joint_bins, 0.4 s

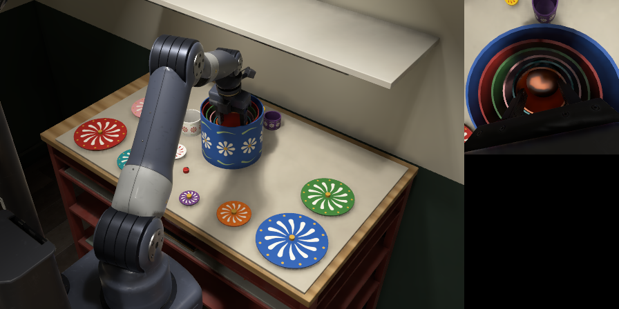R joints -19 53 61 -1 58 10, 629 197 106, 15 3 -99, 18 -98 -1, 64. Torso joints 540. Base. Camera -366 -595 1038, 60 48 -64, 62 -78 0

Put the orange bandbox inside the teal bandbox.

128 132 130 128 122 129 154 128 128 128 128
